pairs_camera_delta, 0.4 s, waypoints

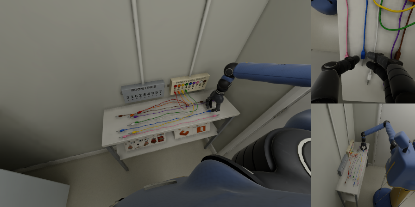R 466 40 962, 1 67 74, -26 -71 65, 18, tips 0 -21 176, 15 19 178, -15 20 178. Base. Head -22 48. Camera 792, -1 -67 -75

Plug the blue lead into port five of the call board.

position x=-4 y=+20 z=+20 rotation rx=+0.0 ry=+0.6 rz=+0.9 grip=-2 thumb thumb_x=+0 thumb_y=+1 thumb_z=+1 index index_x=+0 index_y=+0 index_z=+0 middle middle_x=+0 middle_y=-1 middle_z=+0 | base forward=+0 left=+0 turn_left=+0.0
